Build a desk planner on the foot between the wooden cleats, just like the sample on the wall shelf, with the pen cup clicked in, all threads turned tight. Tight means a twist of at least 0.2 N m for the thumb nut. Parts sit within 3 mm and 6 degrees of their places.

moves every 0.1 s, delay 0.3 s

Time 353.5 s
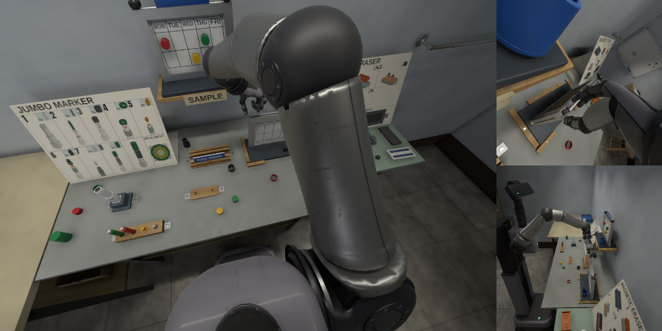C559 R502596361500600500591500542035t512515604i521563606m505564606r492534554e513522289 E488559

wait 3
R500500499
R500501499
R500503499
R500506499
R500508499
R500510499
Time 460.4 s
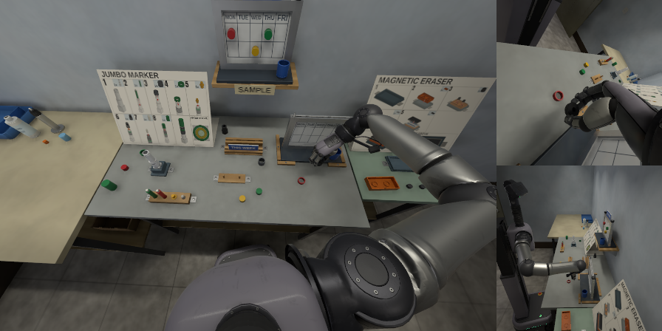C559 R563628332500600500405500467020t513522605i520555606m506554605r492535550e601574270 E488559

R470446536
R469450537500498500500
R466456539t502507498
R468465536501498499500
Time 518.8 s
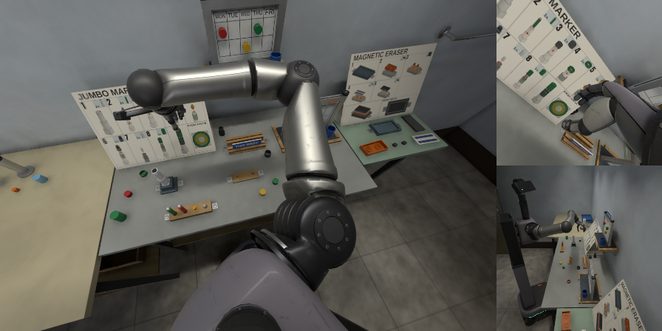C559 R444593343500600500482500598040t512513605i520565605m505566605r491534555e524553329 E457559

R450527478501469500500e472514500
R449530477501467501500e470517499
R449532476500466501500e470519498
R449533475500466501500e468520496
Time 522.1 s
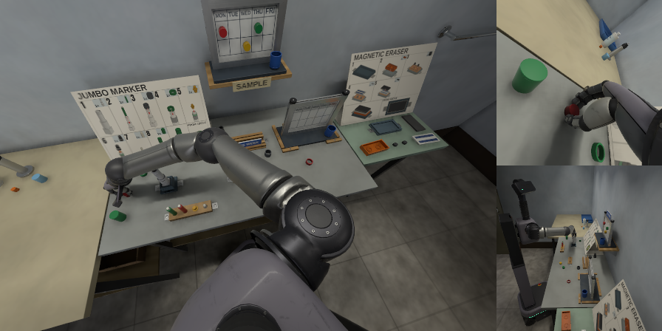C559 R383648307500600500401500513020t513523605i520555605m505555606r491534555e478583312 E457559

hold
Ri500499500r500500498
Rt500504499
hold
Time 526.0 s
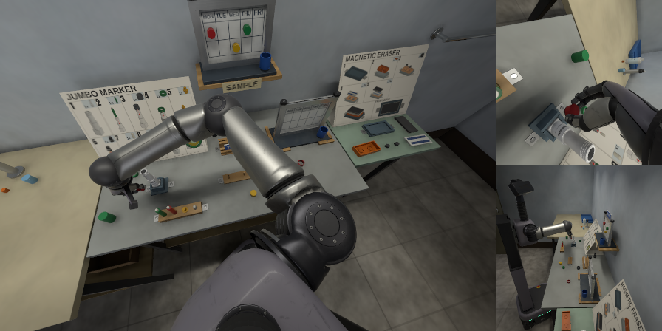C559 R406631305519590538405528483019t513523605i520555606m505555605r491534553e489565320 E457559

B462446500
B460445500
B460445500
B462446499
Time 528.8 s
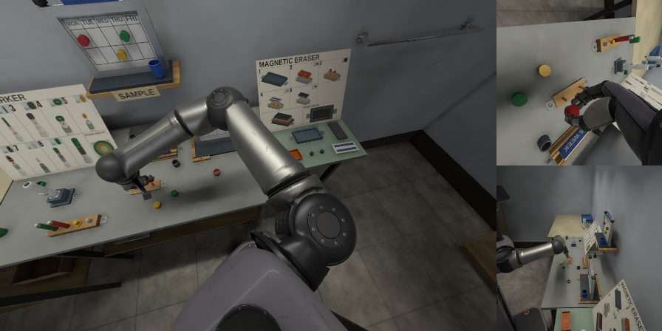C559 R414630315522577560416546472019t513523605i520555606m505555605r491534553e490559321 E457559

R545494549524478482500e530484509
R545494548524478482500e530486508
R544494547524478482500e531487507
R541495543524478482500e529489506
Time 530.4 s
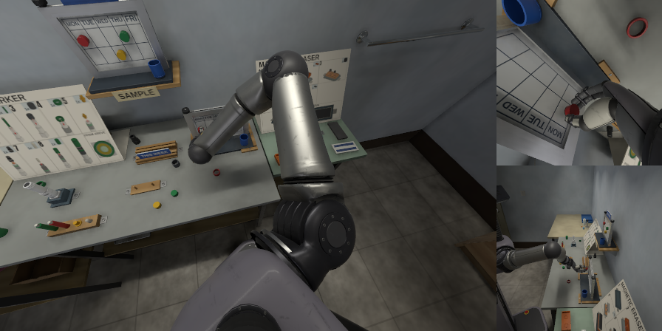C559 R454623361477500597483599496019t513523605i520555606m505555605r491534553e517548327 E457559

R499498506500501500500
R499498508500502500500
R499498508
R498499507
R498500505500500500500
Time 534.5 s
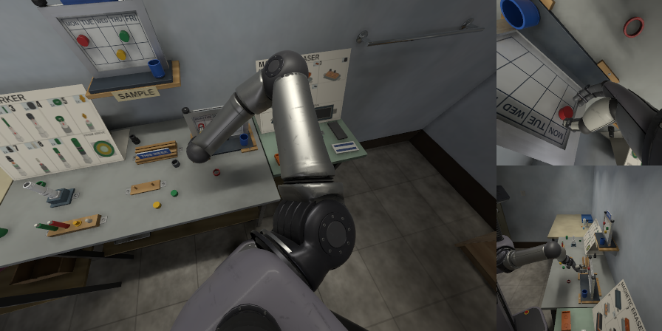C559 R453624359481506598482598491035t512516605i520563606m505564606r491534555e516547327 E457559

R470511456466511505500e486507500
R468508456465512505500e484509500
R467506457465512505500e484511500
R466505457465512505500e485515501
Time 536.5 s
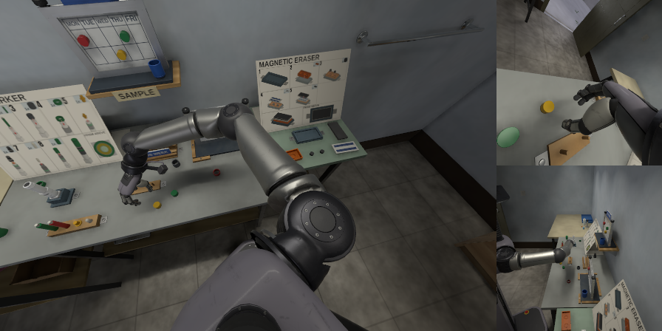C559 R409636300500600500440500420040t512513605i520565606m505566606r491534555e492574323 E457559

hold
R503504497
R507510495
R511518492
R514522490t500505500i500495500m500495500
R513524490t501505499i500498499m500498499
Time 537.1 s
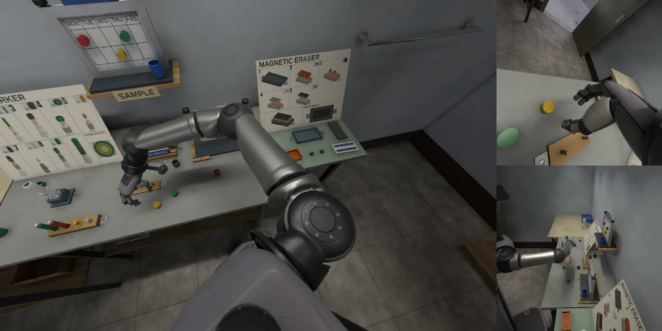C559 R409636299500600500440500420040t512513605i520565606m505566606r491534555e493574324 E457559

R510523492t501505499i500498499m500498499r500500499
R506518495t500505500i500495500m500495500r500500501
R504513497i500496500m500496500
R502508498t500503500i500496500m500495500r500500501
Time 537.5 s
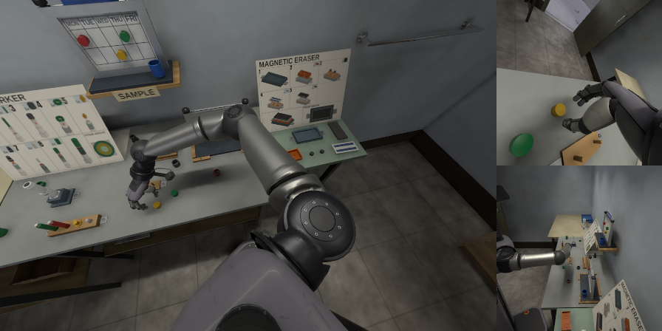C559 R413643297500600500440500420034t512517605i520562605m505563605r491534555e495576325 E457559

Rt500504500i500496500m500495500
Rt500504500m500495500
Rt500504500i500496500m500495500
Rt500499500i500496500m500495500
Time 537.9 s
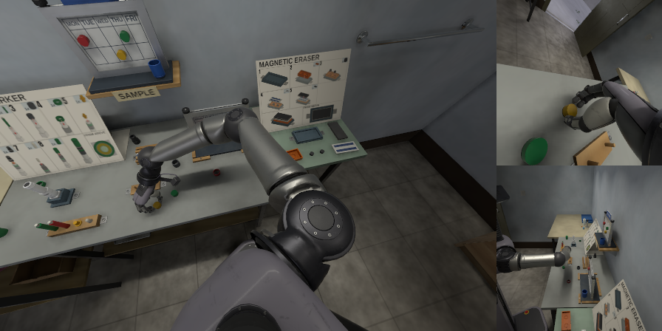C559 R415648296500600500440500420024t513521604i520558605m505558605r491534556e495578325 E457559

Rt500503499i500499500m500499499r500500499
Ri499501500r500500498
R500500499
Rr500500498
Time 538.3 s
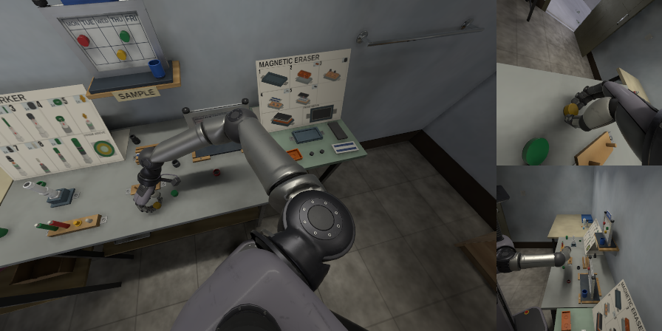C559 R415648296500600500440500420020t513522605i520555605m505553606r491534556e495578325 E457559

hold
hold
R500497499
R500494499
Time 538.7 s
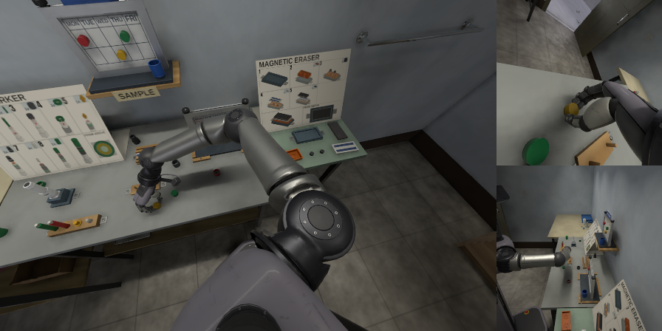C559 R415648296500600500440500420020t513524604i519557605m505555605r491534553e495578325 E457559

R500489499
R501485500501499500500t500502500i500498500m500499500
R504482503506497499500e502486502
R508481507511495498500e503479503
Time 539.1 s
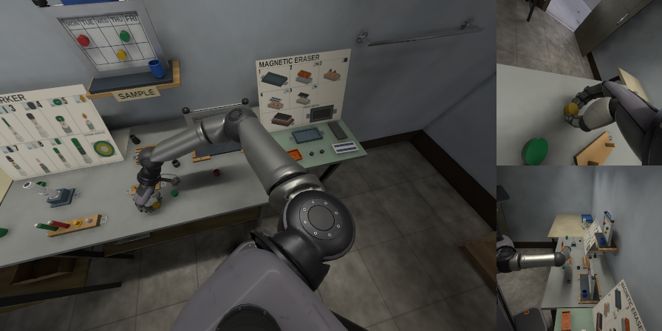C559 R415647296500600500440500420020t513524604i519557605m505555605r491534553e495577325 E457559

R514482513519492496500e502470501
R519483519525489495500e503465500
R524484524530488493500
R528486528532487493500
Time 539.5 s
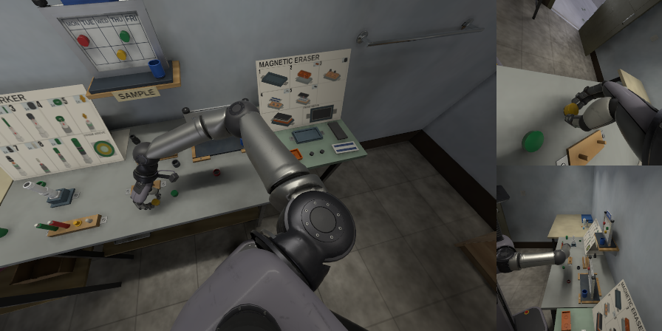C559 R417641298502599510444510418020t513523605i520556606m505555605r491534553e496571325 E457559

R534488534533486493500
R539491539533486493500e515467499
R544493544533486493500
R546495547533486493500
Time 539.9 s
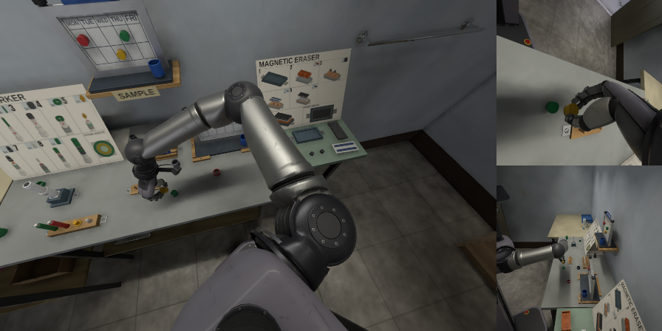C559 R425637307504591540456538419020t513523605i520556606m505555605r491534553e497561325 E457559

R547495548533486492500e520476499
R547496548534486492500e521481500
R547496548534486492500e520485500
R547497549533486493500e521490501
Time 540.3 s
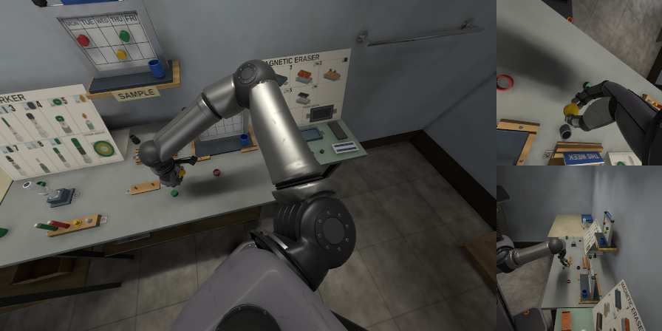C559 R441634325501566575475573436020t513523605i520556606m505555605r491534553e504549325 E457559

R545500551531486493500e522496503
R543503553530487494500e523503506
R540506554528488494500e520509507
R537508553525490495500e518512507
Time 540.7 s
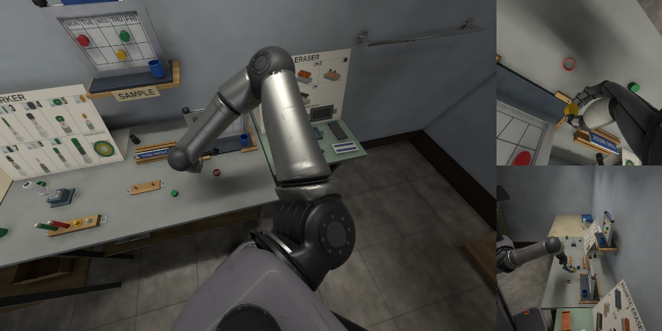C559 R456632343491534594490593465020t513523605i520556606m505555605r491534553e512545325 E457559

R530508543520492495500e513512506
R522506532514494496500e511511505
R512503518509496498500e506507503
R506501508
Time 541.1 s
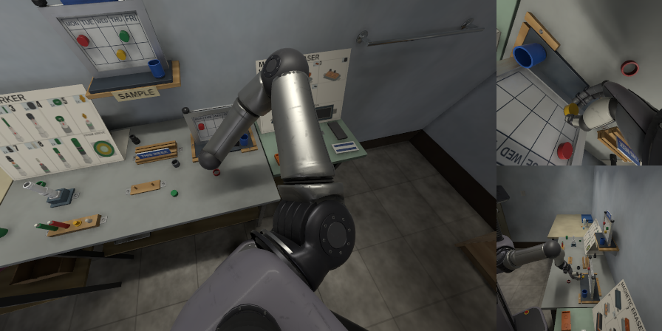C559 R468633360480507598498600492020t513523605i520556606m505555605r491534553e518548327 E457559

hold
hold
hold
R500500501500502500500
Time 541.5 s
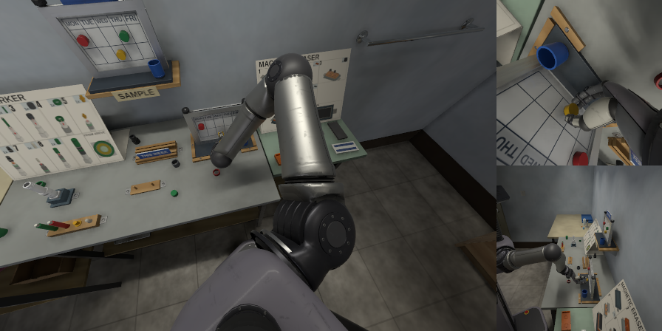C559 R471634365477500597500600500020t513523605i520556606m505555605r491534553e520549328 E457559

R499500503500503500500
R499499506500504500500
R499499507500504500500
R499499508
R498499507
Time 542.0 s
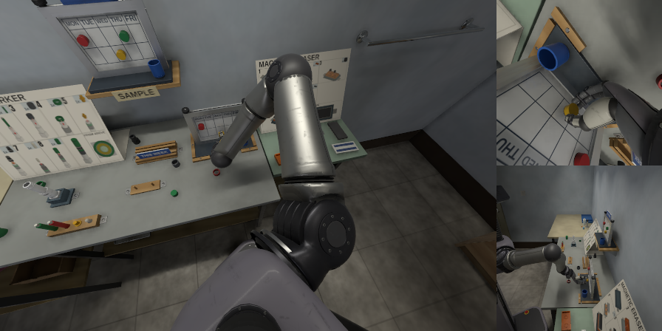C559 R471634366479500598500600500020t513523605i520556606m505555605r491534553e519550328 E457559

R498499506
hold
hold
R500499501
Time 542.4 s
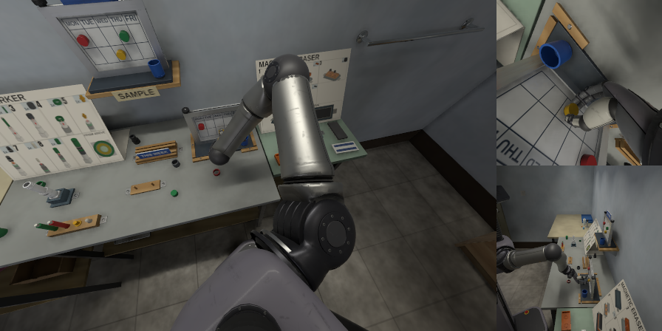C559 R471634369482500598500600500020t513523605i520556606m505555605r491534553e518550328 E457559

hold
R500499500t499502499i500499499
Rt500501500i500499500m500499500
Rt500499500i500501500m500501500
Rt500497500i500502500m500503500
Rt500496500i500504500m500504500
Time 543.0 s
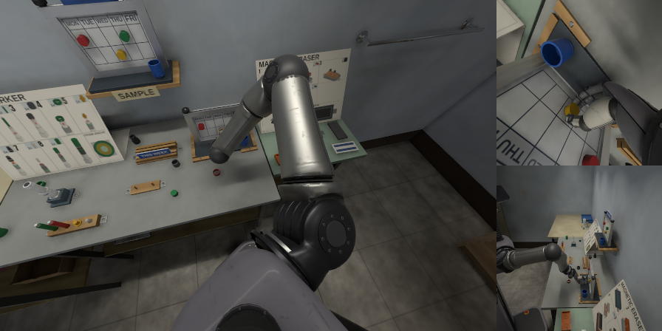C559 R471634369482500598500600500020t512523605i520556606m505555605r491534553e518550328 E457559

Ri500504500m500504500
Ri500502500m500502500r500500501
Rr500500502
hold
hold
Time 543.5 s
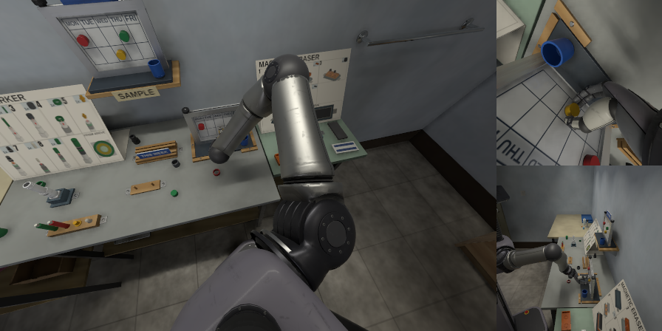C559 R471634370482500598500600500028t512519605i520560606m505560605r491534554e518550328 E457559

Rt500497500i500502500m500503500r500500501
hold
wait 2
R500499498
R500499496
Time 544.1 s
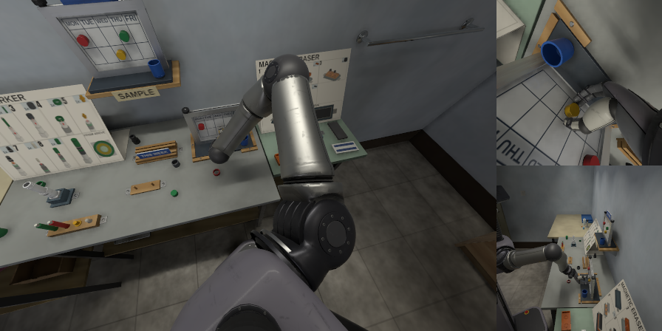C559 R471634370482500598500600500033t512517605i520562606m505563605r491534555e518550328 E457559

R501499492
R502499488
R501499483498501500500
R499498478494503501500
R493496473487505503500t501496500i500503500m500503500e504493498
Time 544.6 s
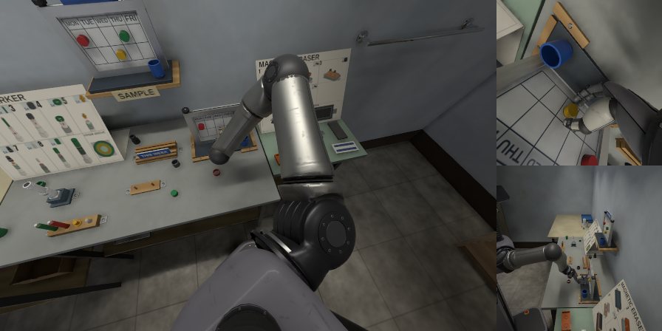C559 R471634368482500598500600500033t512517605i520562606m505563605r491534555e518549328 E457559

R487494467480508505500e505490497
R481493463474511506500i500503500e504488496
R478493460471512507500t500499500
R473493460469513507500
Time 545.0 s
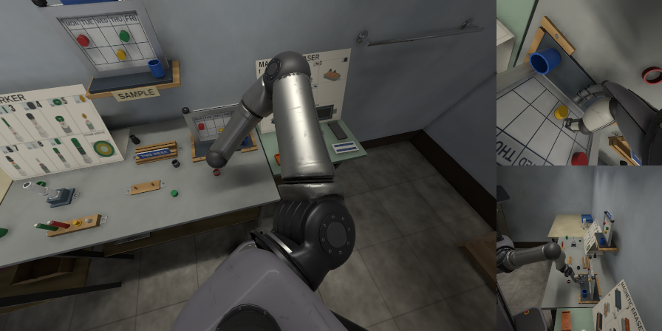C559 R470634360487512598497599488038t513514605i520564606m505565605r491534555e519547327 E457559

R469494460468513507500
R463495460468513508500e492502500
R458496461468513508500e488508502
R455498461468513508500e485514503
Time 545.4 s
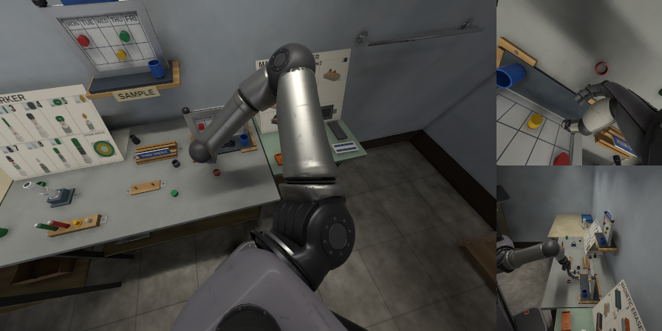C559 R462633347498543590486589457040t513513605i520566606m505566605r491534555e518544326 E457559

R454499462468513508500e482519504
R454499462468512508500e481522504
R454499462468512508500e481525504
R455500464468513508500e481529504
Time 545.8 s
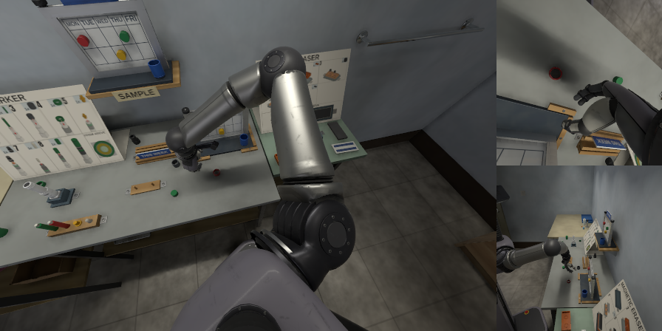C559 R451633335505570572472570434040t513513605i520566606m505566605r491534555e515546326 E457559

R457501465468513508500e481531503
R461502470469513507500e486534503
R466503475470512507500
R474503481474511506500
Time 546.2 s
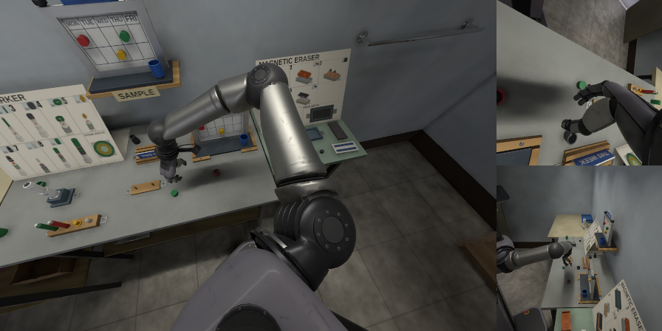C559 R436634322506591541456539419040t513513605i520566606m505566605r491534555e509553327 E457559

R482502487480508505500
R489501492487506504500
hold
hold
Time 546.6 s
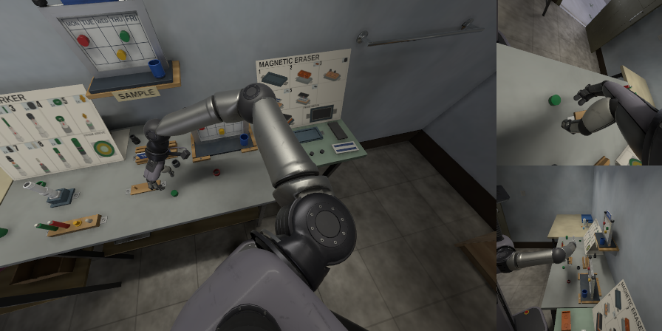C559 R424635312502600506442506419040t513513605i520566606m505566605r491534555e504566328 E457559

hold
hold
hold
hold
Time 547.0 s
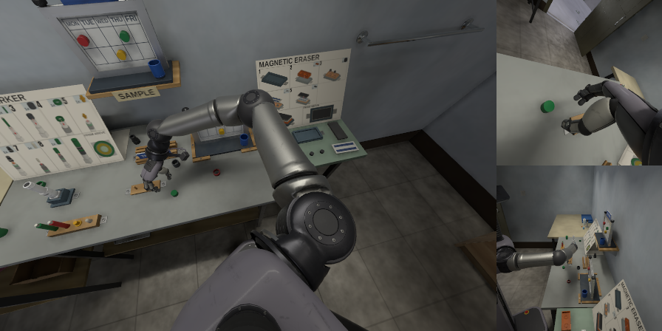C559 R423636311500600500440500420040t513513605i520566606m505566605r491534555e504568328 E457559

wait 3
R502504496
R505510494
R510517490
R512522489t500505500i500495500m500496500
R512524490m500495500
R509523492t500505500i500495500m500495500
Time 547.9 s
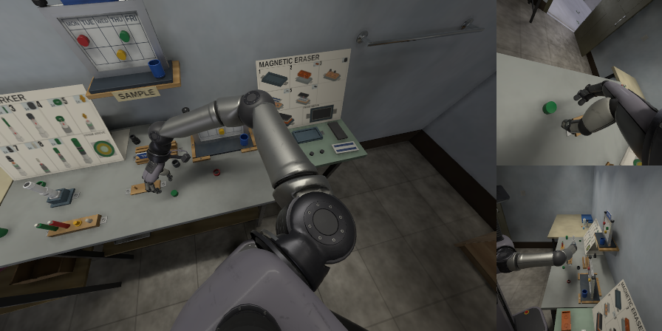C559 R424638310500600500440500420040t513513605i520566606m505566605r491534555e505569329 E457559

R506518494t500505500i500494500m500495500
R503514496t500505500i500494500m500495500
Rt500505500i500494500m500495500
Rt500505500i500494500m500495500
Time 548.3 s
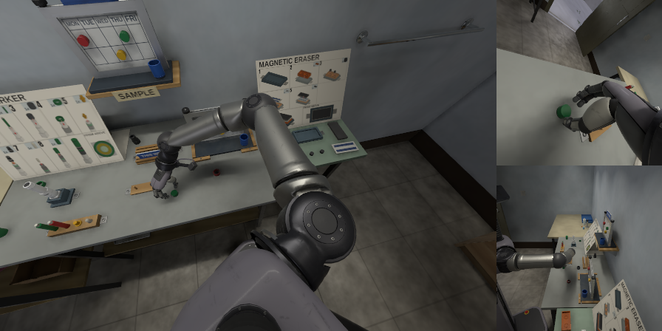C559 R427645308500600500440500420030t513518605i520560606m505560605r491534555e506571329 E457559

R500501499t500505500i500494500m500495500
R500500499t500499500i500499500m500495500
Rt500503499i500497499m500499499
Rt500505499i499496499r500500499
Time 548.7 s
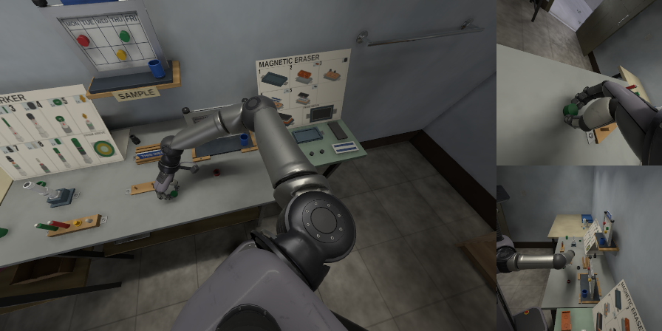C559 R428648307500600500440500420019t513522605i520554606m505554605r491534555e506573329 E457559

Rt500506499r500500498
hold
Ri500497499r500500498
hold
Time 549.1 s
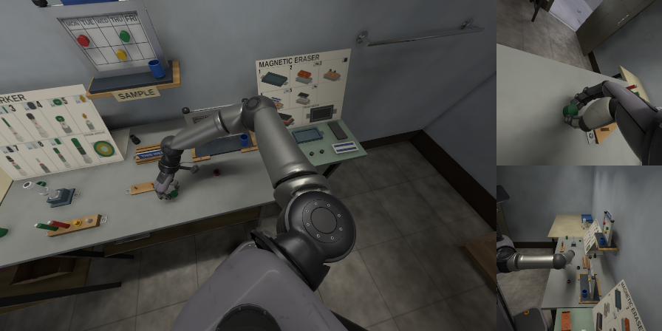C559 R428648307500600500440500420019t513522605i520553606m505553605r491534554e506573329 E457559

hold
R500497499
R500495499
R500490499
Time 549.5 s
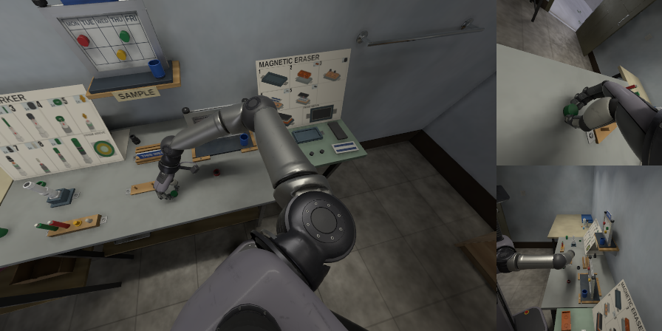C559 R428648307500600500440500420019t512522605i521553606m505554605r491534553e506573329 E457559

R501485500500499500500
R505481504504498499500
R512479510509496498500t502505499
R522477519517493496500e513471501
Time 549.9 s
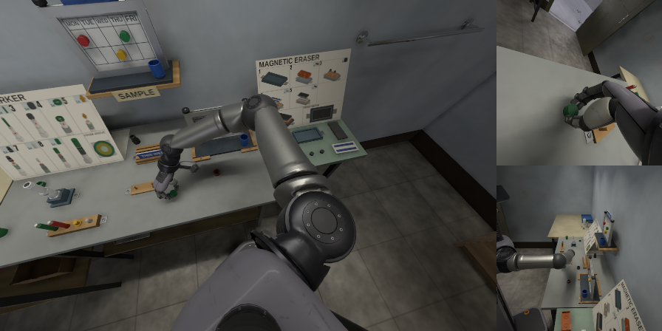C559 R428646307500600500440500420019t512522605i521553606m505554605r491534553e507571329 E457559

R530477527524490495500e517466500
R535479531528488494500e518463498
R536482533531487493500e518463496
R536487532532486493500e516468495
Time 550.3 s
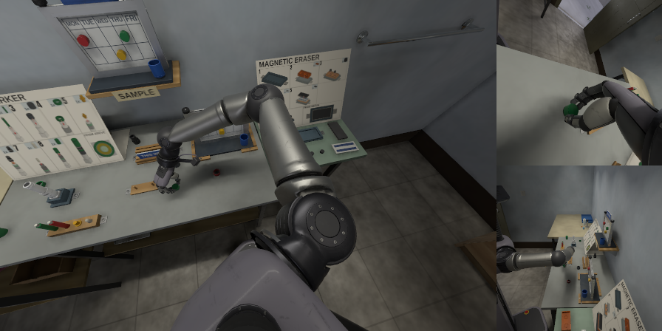C559 R434638313503599516446515417019t513523605i521553606m505554605r491534553e511563330 E457559

R535491532533486493500
R535495531533486493500
R534496530533486493500
R534497530532486492500e509481494
